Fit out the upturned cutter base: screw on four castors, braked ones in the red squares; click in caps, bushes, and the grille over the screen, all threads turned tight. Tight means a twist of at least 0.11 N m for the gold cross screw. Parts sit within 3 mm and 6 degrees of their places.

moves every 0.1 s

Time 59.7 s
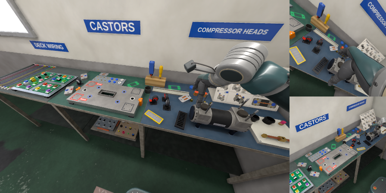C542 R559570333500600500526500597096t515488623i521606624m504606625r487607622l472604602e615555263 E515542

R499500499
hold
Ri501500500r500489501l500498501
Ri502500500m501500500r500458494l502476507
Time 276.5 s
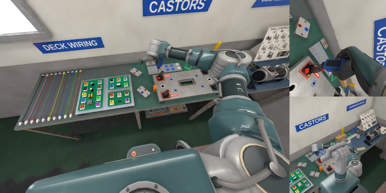C560 R524618400548585519466498594036t513522624i522572625m504573626r487574622l473588610e576563320 E490560

hold
hold
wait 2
R500499498
R501499499
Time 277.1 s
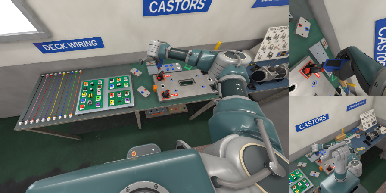C560 R524619400548585519466498594036t513522624i522572625m504573626r487574622l473588610e576563320 E490560

R501499499501500500500
R501500499
R500501498
R500503498
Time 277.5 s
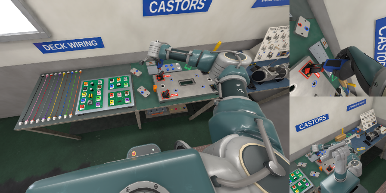C560 R525620400548585520466497594036t513522624i522572625m504573626r487574622l473588610e577563320 E490560

R499505499
R499507499
R499509498t503541483i499477493r501492498
R500509498
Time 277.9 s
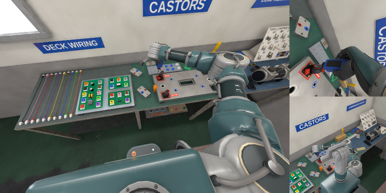C560 R525621401548585521466496594036t510522623i522571625m504573626r487574622l473588610e577564320 E490560

R500510498
R501510498e498501501
R501510497t507542484r501492498
hold
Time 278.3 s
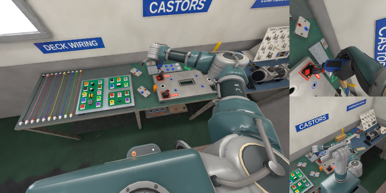C560 R524622402548585521466496594036t509521623i522571625m504573626r487575621l473588610e576564321 E490560

R501510497
R502510497
Rt509543483i499480494r501493499
R502510497
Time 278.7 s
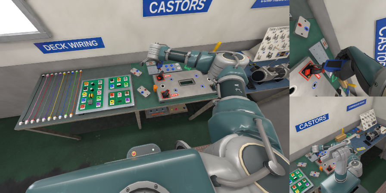C560 R524622402548585521466496594036t509521623i522571625m504573625r488575621l473588610e576564321 E490560

R501511497
hold
hold
R502511497t510543483i499479494
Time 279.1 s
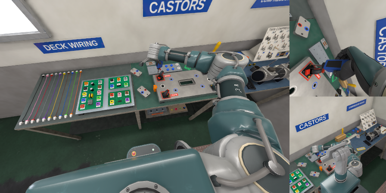C560 R524622402548585521466496594036t509521623i521571625m504573625r488575621l473588610e576564321 E490560

hold
hold
Ri499478493r500494499
R501511497
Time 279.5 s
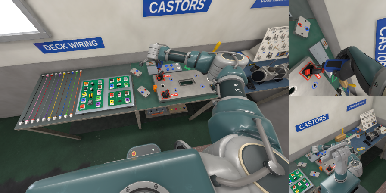C560 R524622402548585521466496594036t510521624i521571625m504573625r487575621l473588610e576564321 E490560

hold
R501511496
hold
hold
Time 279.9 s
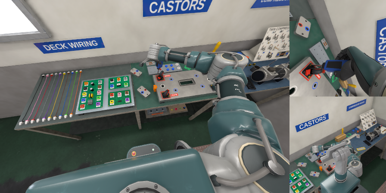C560 R524623402548585522465496594035t505520623i521568624m504572625r487576621l473588610e576565321 E490560

R502510497t513544482i499481494m500487496r501494499
Rt516545482i499484496m500488497
hold
hold
R503507496498501500500t518546482r499494500
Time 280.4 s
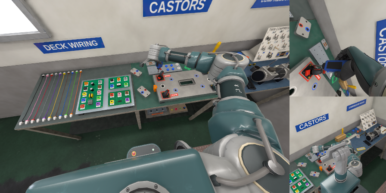C560 R524623402547585523464495593035t504520623i521567624m504572624r488576621l473588610e576565321 E490560

R503504496498499500500
R503501496498497500500t519546481i499483495
R503497495498495499500
R503495495499492499500
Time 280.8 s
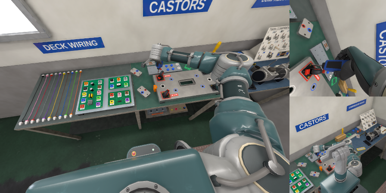C560 R524622401546585525459496591036t507520624i521569625m504573625r487576622l473588610e580564319 E490560

R502494495499490500500
R501494496500490500500t514544481i499479494m500486496r500493499
R501494496500491500500
R500495497500492500500i499477492m500485495
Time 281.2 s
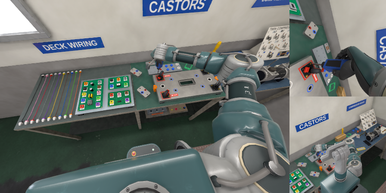C560 R525622400542586531444497583036t514522624i521572626m504573626r487575622l473588610e584562315 E490560

R499495498501494500500t508542482i499476492r500494499
R499495498501495500500
R499495498501495500500t505542482r500494499
R499495498501495500500
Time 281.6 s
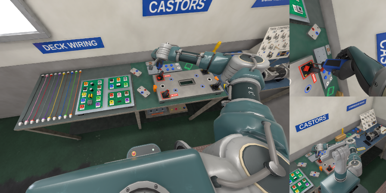C560 R526621400539585534437498577036t516522624i521572625m504572626r487572622l473588610e586562314 E490560

R498496497501495500500t503542482i499475492
R500500497501494500500
R500500498501494501500t500542482r501495499
R501499498500495500500
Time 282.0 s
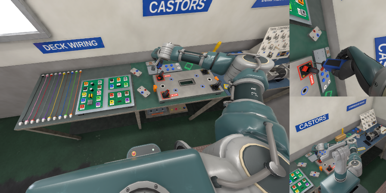C560 R526620400536585538430497572035t517522624i520573625m503572626r487571622l473588610e589561313 E490560

R500498497500495500500t499542482
R499498498500495500500
R499499498500496500500e501496500
Rt499542482i500475492
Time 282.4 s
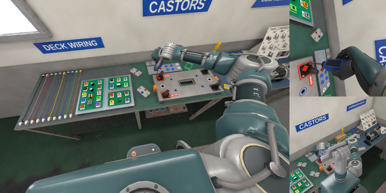C560 R525620400533585540426497567036t515522624i520572625m503572626r487572622l473588610e590560312 E490560

hold
hold
R499495498
R499490498t500541483r501493498
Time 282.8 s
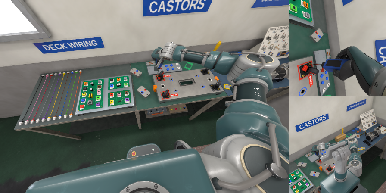C560 R526620399533585540426497567036t513522624i521572625m504573626r487574622l473588610e590560312 E490560

R499483499
R499477498
R499470497
R499466493500502500500
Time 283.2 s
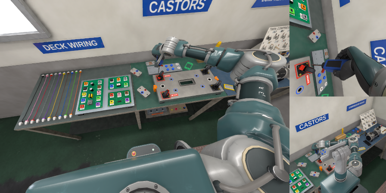C560 R526613399533585540426497567036t510522624i521571625m504573626r488574622l473588610e591556312 E490560

R500469484501505500500
R501476473501509500500i499477493r501493498
R504485460501513500500e511493491
R505491451500516500500
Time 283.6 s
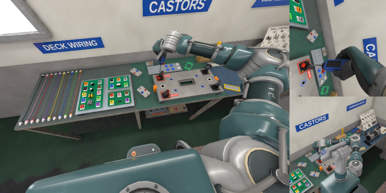C560 R526602392536585538432496573036t509522624i521571625m504573626r488575622l473588610e595553309 E490560

R505497444500518499500
R505500443501518499500
R504503447501517499500
R505507453501516499500e501504499
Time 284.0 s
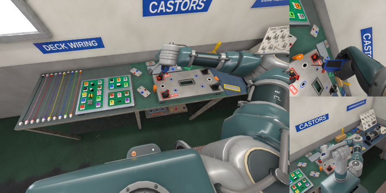C560 R530602370544585530451495587036t509522624i521571625m504573626r488575622l473588610e599554306 E490560

R503513464500512499500e499505501
R502520475500508500500e497508501
R500527486499505500500
R500529493
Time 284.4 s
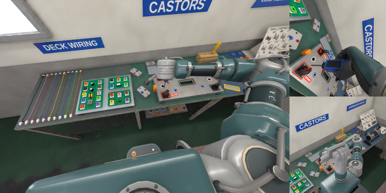C560 R532608357548585523465494594036t509522624i521571625m504573626r488575622l473588610e598557307 E490560

R499526497
R499520498
R499512499r500494499
R498506499
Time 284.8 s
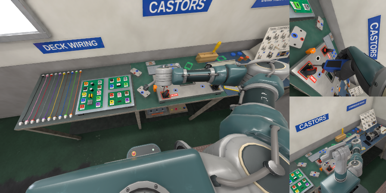C560 R532619356548585522466495594036t509522624i521571625m504573626r488575622l473588610e597561307 E490560

R498502499
hold
hold
hold
R500498498
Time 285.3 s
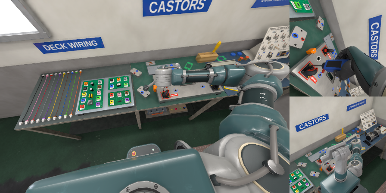C560 R532620356548585522466495594036t509522624i521571625m504573626r488576622l473588610e597562307 E490560

R500498498501500501500
R501499499
R501501499501500501500
R500502499501500501500
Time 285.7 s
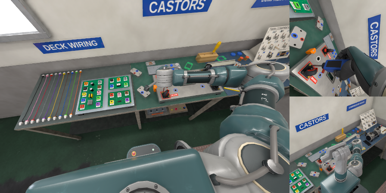C560 R532620357547585523466493594036t509522624i521571625m504573626r488576622l473588610e598562306 E490560

R499504498
R499506498
R499507498
R500509498
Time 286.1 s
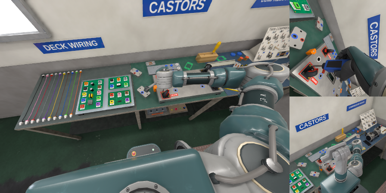C560 R532622357546585524466492594035t506522623i521571625m503574626r488577622l473588610e598563306 E490560

R500510498t507541484
R501510498
R501510498t510541484i500478493
hold
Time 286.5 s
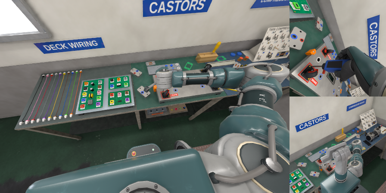C560 R532622358546585525466491594035t505522623i521570625m503574626r487577622l473588610e598564307 E490560

R501510497t514542483r500494499
R502510497
hold
R502511497
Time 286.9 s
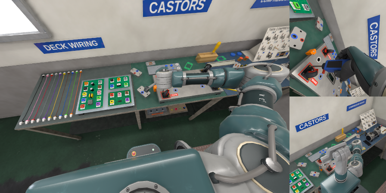C560 R532622358547585525466491594035t507522623i521570625m503574626r487577622l473588610e598564307 E490560

hold
R501511497
hold
hold
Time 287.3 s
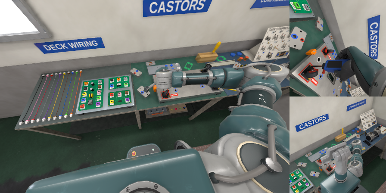C560 R532622358547585525466491594035t507522623i521570625m503574626r487577622l473588610e598564307 E490560

R502511497
hold
R502512497
hold
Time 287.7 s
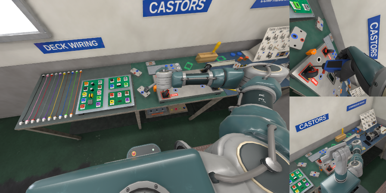C560 R532623358547585525466491594035t507522623i521570625m503574626r487577622l473588610e598564307 E490560

hold
hold
hold
hold
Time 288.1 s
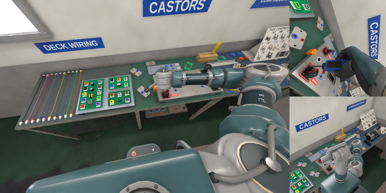C560 R532623358547585525466491594035t507522623i521570625m503574626r487577622l473588610e598564307 E490560

hold
hold
hold
hold
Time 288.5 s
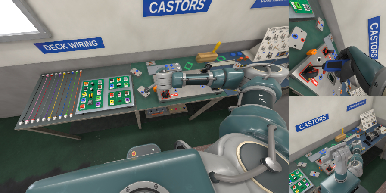C560 R532623358546585526465491593035t503521623i521569624m504573625r488578621l473588609e598564306 E490560

hold
hold
R502507497497501500500t517544483i499483495m500486497r500494499
R502504496497501500500
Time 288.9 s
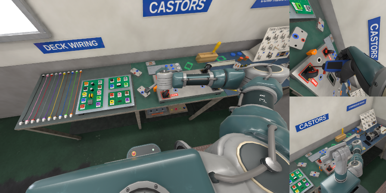C560 R532623358546585526463491593035t502520623i521568624m504573625r488578621l473589609e598564306 E490560

R502500496498499500500
R502497496498498500500e506493496
R502495496498495500500
R502494495499494500500
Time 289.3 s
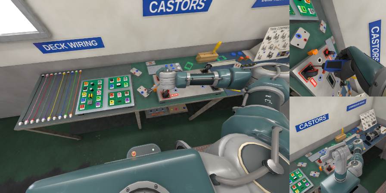C560 R532622357544586527458493590035t506521623i521569625m504573625r488577621l473588610e601561303 E490560

R501494495500494500500i499480493m500485495
R500494496500495499500
R499494497500495499500
R499494498501495500500
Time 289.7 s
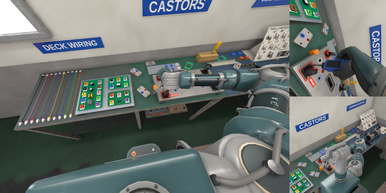C560 R533622355541586531448494585036t510521624i522570625m504573626r488576621l473588610e603560300 E490560

R499494498501495500500t507543482i498478493r500496500
R499495498501495500500
R498495497501494500500
R500500497500495500500t504543482i499476492r500496499
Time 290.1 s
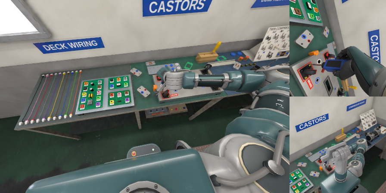C560 R533621356538585536441493581036t511521624i521571625m504573626r488575621l473588610e606559298 E490560

R500500498500495500500
R500500498500495500500
R500499498500495500500t504542482i500477492
R500498498500496500500
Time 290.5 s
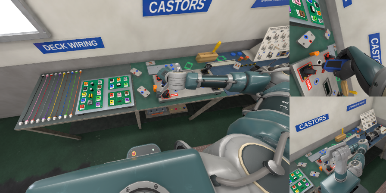C560 R533621356536585538436493577035t508521624i521571625m504573626r488576621l473588610e608559295 E490560

hold
hold
Rt505542483i499478493
hold
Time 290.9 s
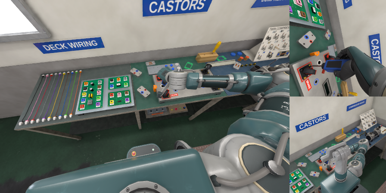C560 R533621356535585538435493576035t507521623i522570625m504573626r488577621l473588610e608558294 E490560

hold
R499496498
R499492498t504542483
R499484499
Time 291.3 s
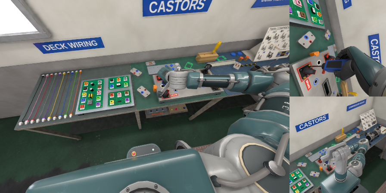C560 R533619356535586538435493576035t506522623i522570625m504574626r488577621l473588610e609558294 E490560

R499477499
R500470499
R501467498501502500500e504485496
R503471495501505500500e502489497
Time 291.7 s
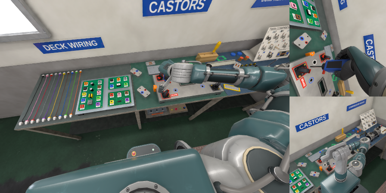C560 R534607355536585538437492577035t505522623i522570625m504574626r488578621l473588609e610554293 E490560

R506477493501508499500e502492498
R511486489501512499500
R515492487502516500500
R516499487502517500500
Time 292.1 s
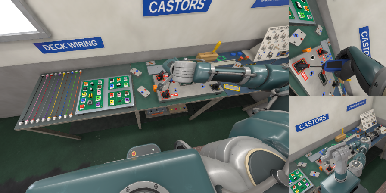C560 R538603352541585533449491586035t505522623i522570625m504574626r488578621l473588609e611552292 E490560

R514505488502516500500
R510512490501512499500
R506519493501508499500
R503524496500504499500
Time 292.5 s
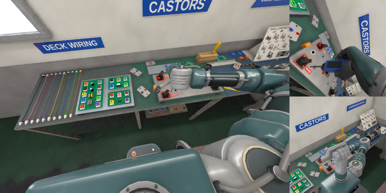C560 R544609348547584527466489593035t505522623i522569625m504574626r488578621l473588609e610555293 E490560

R500527497
R499524498
R499519498
R499512499
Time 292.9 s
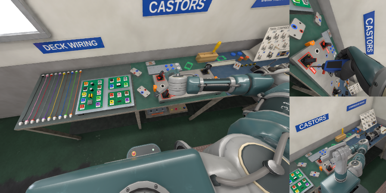C560 R544618348547584526466490594035t505522623i522569625m504574626r488578621l473588609e609559294 E490560

R499507499
hold
hold
hold
R499499498501500500500
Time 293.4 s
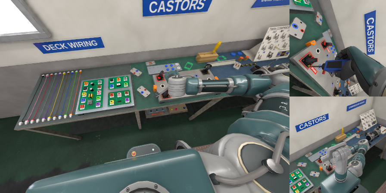C560 R544620348547584526466490594035t505522623i522569625m504574626r488578621l473588609e608560294 E490560

R499500498502500501500
R499502498e502498498
R499503498e501499499
R499505498501500500500
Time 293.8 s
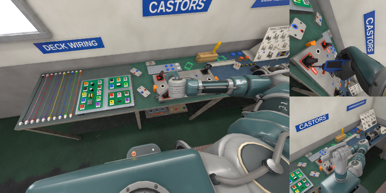C560 R544621348546584528466488593035t505522623i522569625m504574626r488578621l473588609e609560294 E490560

R499506498
R499507499t505541484r501494500l501499500
R499509498
R500510498
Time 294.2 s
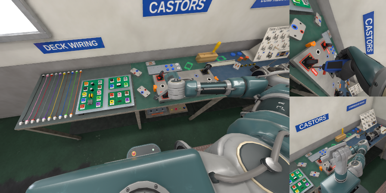C560 R544622349546584530466486593034t501522623i522569625m504574625r488579622l473589609e608561295 E490560

Rt509541484i499480493l501497501
R502509498
R502509497
Rt512542484i499482494r500493499l500497501
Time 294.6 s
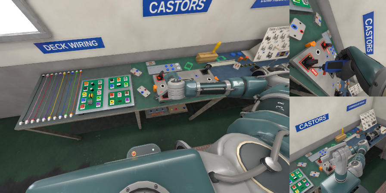C560 R544623349546584530466485593034t500521622i521568624m504573625r488578622l473589609e608561295 E490560

R501509497
R501510497
hold
Rt518543484i499481494r500494499l499499500
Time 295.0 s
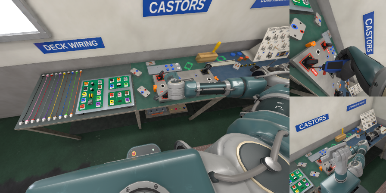C560 R544623349546584530466485593034t501521622i521568624m504573625r488578622l473589609e608561295 E490560

hold
R501510497
R501511498
hold
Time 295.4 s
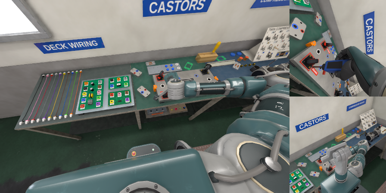C560 R544623349546584530466486593035t503521623i521568624m504573625r488577621l472589609e608561296 E490560

hold
R501511499
hold
R501511498
